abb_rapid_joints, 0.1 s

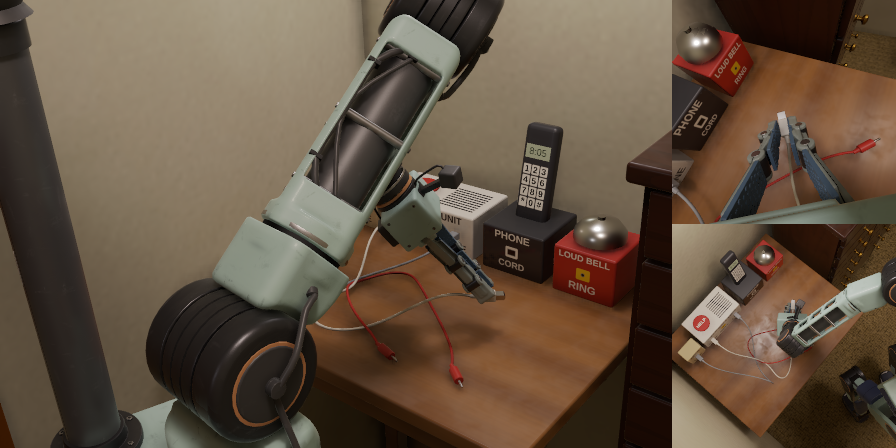R joints -15 49 48 107 97 -71 138, 480 281 75, 52 -31 -80, -52 -86 0, 14. Torso joints 328. Camera -122 -553 707, 37 81 -46, 89 -45 -7
MoveAbsJ [-14.6,49.3,47.5,106.9,96.6,-71.4,138.0], vmax, fine, tool0;
g_MoveTo 13.9;
Set_torso [327.8];

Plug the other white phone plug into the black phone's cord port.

MoveAbsJ [-11.5,45.7,50.3,110.4,94.2,-67.8,131.0], vmax, fine, tool0;
g_MoveTo 8.0;
Set_torso [327.0];
